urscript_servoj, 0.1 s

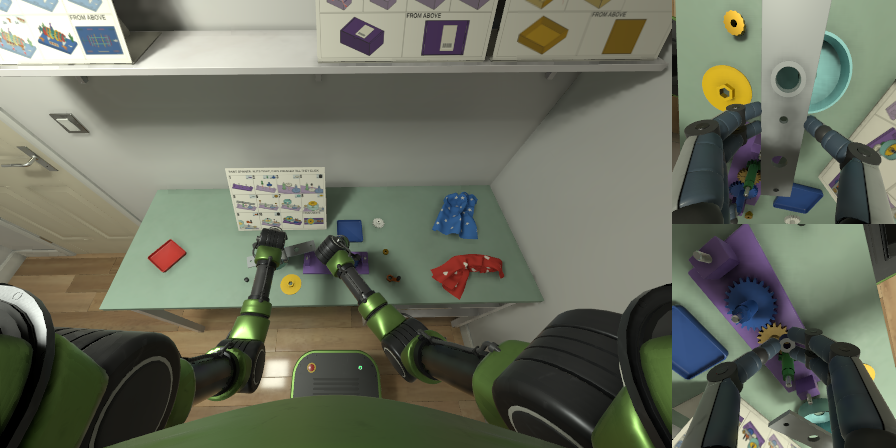R joints -34 9 77 -37 -66 -111, 506 -10 890, 0 0 -100, -90 43 0, 7, tips 0 -12 145, 12 13 147, -12 12 147. L joints -3 1 88 -16 -52 -155, 535 223 900, -1 0 -100, 96 29 -1, 42, tips 0 29 145, 12 -30 146, -12 -30 146. Torso joints 803. Base. Head 0 57. Camera 104 2 1796, 54 0 -84, 0 -100 0
servoj([-0.5881, 0.1490, 1.3380, -0.6444, -1.1581, -1.9452]) # right
rq_move(240) # right
set_thumb([0.000, -0.012, 0.145]) # right
set_index([0.012, 0.013, 0.147]) # right
set_middle([-0.012, 0.012, 0.147]) # right
servoj([-0.0492, 0.0195, 1.5277, -0.2775, -0.9013, -2.6978]) # left
rq_move(169) # left
set_thumb([0.000, 0.029, 0.145]) # left
set_index([0.012, -0.030, 0.146]) # left
set_middle([-0.012, -0.030, 0.146]) # left
set_torso([0.803])
set_base([0.000, 0.000, 0.0000])
set_head([0.0010, 1.0002])

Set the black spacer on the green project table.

servoj([-0.6084, -0.0010, 1.4502, -0.6586, -1.1425, -1.9051]) # right
rq_move(255) # right
set_thumb([0.000, -0.002, 0.141]) # right
set_index([0.012, 0.002, 0.143]) # right
set_middle([-0.012, 0.005, 0.144]) # right
rq_move(199) # left
set_thumb([0.000, 0.014, 0.141]) # left
set_index([0.012, -0.016, 0.143]) # left
set_middle([-0.012, -0.016, 0.143]) # left
set_base([0.000, 0.000, -0.0003])
